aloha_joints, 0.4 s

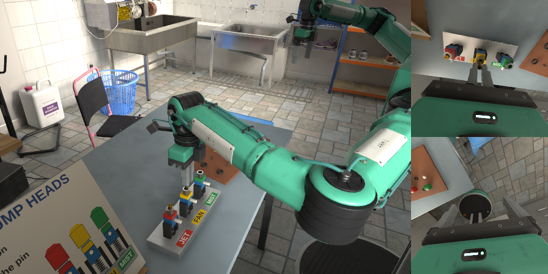R joints 112 39 -90 101 -70 100 -116, 549 -171 317, 0 0 -100, 0 -100 0, 110. L joints 87 89 -83 100 91 -93 27, 469 600 147, 0 0 -100, 28 -96 0, 10. Torso joints 553. Camera 30 1045 642, 56 -66 -50, -75 -66 3
[1.517, 1.549, -1.451, 1.740, 1.581, -1.629, 0.476, 0.09, 1.961, 0.689, -1.573, 1.769, -1.224, 1.749, -2.030, 1.00, 0.553]

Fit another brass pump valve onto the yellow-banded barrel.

[1.517, 1.549, -1.450, 1.744, 1.581, -1.629, 0.480, 0.07, 1.961, 0.689, -1.573, 1.770, -1.224, 1.749, -2.030, 1.00, 0.553]
